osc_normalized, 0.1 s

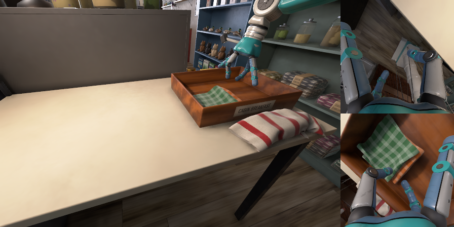R 442 -497 112, 7 27 -96, -26 -93 -28, 30, tips 0 -22 123, 96 0 109, 0 22 123, -96 0 109. L 323 364 160, 1 -1 -100, 95 -32 1, 58, tips 0 35 123, 97 0 108, 0 -36 123, -96 0 108. Base. Head -31 35. Camera 151 -46 289, 69 -43 -58, -52 -85 0

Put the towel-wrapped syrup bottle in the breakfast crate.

[0.000, 0.000, 0.000, 0.000, 0.000, 0.000, 0.52, 0.000, 0.000, 0.000, 0.000, 0.000, 0.000, 0.000, 0.000, 0.000, 0.000, 0.000, 0.000, 0.000, 0.000, 0.000, 0.000, 0.000, 0.000, 0.08, 0.000, 0.000, 0.000, 0.000, 0.000, 0.000, 0.000, 0.000, 0.000, 0.000, 0.000, 0.000, 0.000, 0.000, 0.000, 0.000, 0.000]
